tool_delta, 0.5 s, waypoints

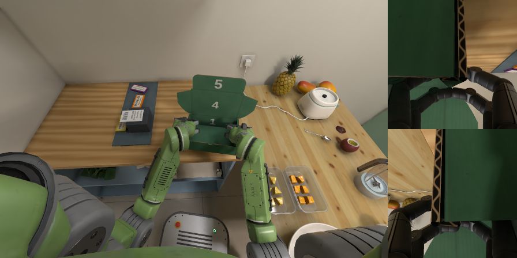R 195 602 404, 9 67 73, -99 -1 14, 4, tips 19 -11 132, 18 9 129, -18 10 132, -18 2 121. L -34 596 439, 10 66 74, -99 -1 14, 6, tips 19 8 131, 18 -14 129, -18 -5 131, -18 6 131. Base. Head 8 56. Camera 722, -1 83 56, 100 1 0

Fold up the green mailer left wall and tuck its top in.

R499506501501500499496t500509495i500488493m500489492r500498505 L501506502501500499494t500498499i500503499m500506497r500494497 B532618445
